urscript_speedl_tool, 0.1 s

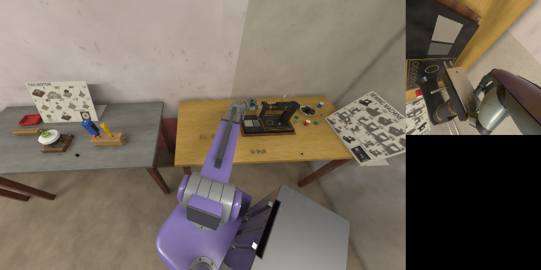R 388 665 741, 100 0 4, -3 51 86, 0, tips 18 34 104, 18 61 104, 7 32 71, -8 28 66, -17 31 57. Base. Head -55 53. Camera 1669, 0 80 60, 100 0 0

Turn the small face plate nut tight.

speedl(in_tool([0.005, -0.003, 0.000, 0.01, 0.04, 1.48]), a=5)
rq_move(255)
set_thumb([0.000, 0.000, 0.000])
set_index([0.000, 0.000, 0.000])
set_middle([0.000, 0.007, -0.011])
set_ring([0.000, 0.000, 0.000])
set_little([0.000, 0.000, 0.000])
set_base([0.000, 0.000, 0.00])
set_head([0.00, 0.00])
